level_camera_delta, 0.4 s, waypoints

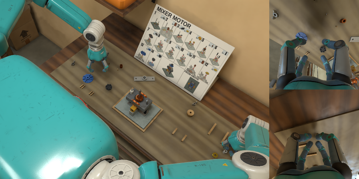R 454 974 353, 0 100 1, -99 0 17, 19, tips 0 -18 122, 14 0 121, 0 14 121, -15 0 121. L -118 915 722, 1 100 0, 67 0 74, 61, tips 0 37 123, 37 0 123, 0 -37 123, -37 0 123. Base. Camera 1034, 5 84 54, 100 -6 0

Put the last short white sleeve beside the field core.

R492499499500500500509t500498501i507500502m500506502r494500502 L500500500500500500499t500500500i500500500m500500500r500500500
